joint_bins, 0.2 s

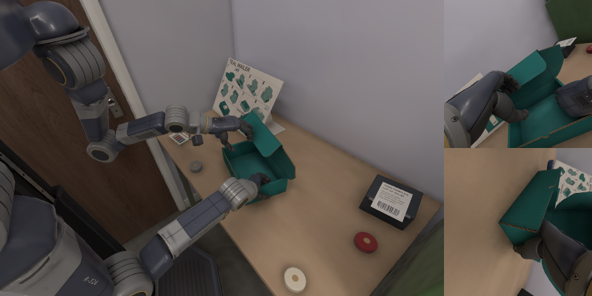R joints -22 12 -7 71 16 -37 -86, 510 34 21, 68 -13 -72, 1 98 -17, 4, tips 14 47 123, 19 66 123, 4 66 124, -13 65 121, -27 67 109. L joints -39 -14 23 118 -17 -49 28, 461 158 182, 40 -2 -92, -92 -6 -40, 51, tips 15 -13 125, 21 -79 125, 4 -79 125, -13 -80 121, -28 -83 109. Torso joints 674. Base. Camera 330 -366 649, 9 74 -66, 97 -22 -12

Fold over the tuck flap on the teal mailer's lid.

128 128 128 127 129 128 127 0 128 128 128 128 128 128 128 128 128 128 128 128 128 128 128 126 129 153 133 182 110 79 137 128 128 128 128 128 128 128 127 128 128 128 128 128 128 128 128 128 128 128
